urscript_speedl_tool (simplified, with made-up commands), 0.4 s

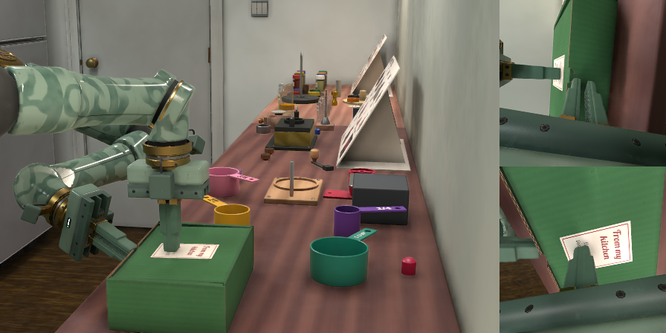R -115 352 977, 2 100 -1, 99 -2 -17, 0. L -187 380 1007, 78 33 -52, -28 94 18, 8. Base. Camera 438, 0 24 97, 100 0 0

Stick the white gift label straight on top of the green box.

right: speedl(in_tool([-0.001, -0.019, 0.001, 0.00, 0.00, 0.00]), a=5)
right: rq_move(255)
left: speedl(in_tool([0.000, 0.000, 0.000, 0.00, 0.00, 0.00]), a=5)
left: rq_move(234)
set_base([0.000, 0.000, 0.000])
